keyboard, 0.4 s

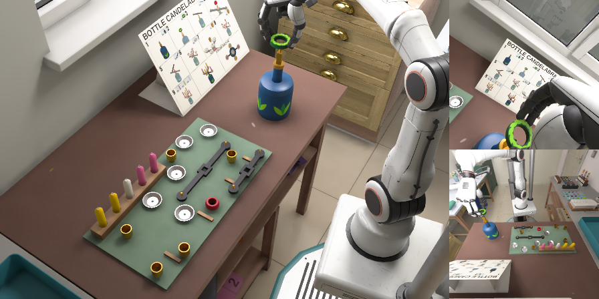R 167 857 1191, -2 100 -1, -81 -1 59, 50, tips 21 28 177, 34 98 178, 9 100 178, -14 61 82, -31 58 74. Camera 1934, 1 75 66, 100 -1 0

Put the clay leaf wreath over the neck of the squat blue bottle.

> d5 f7 w8 e1 x15
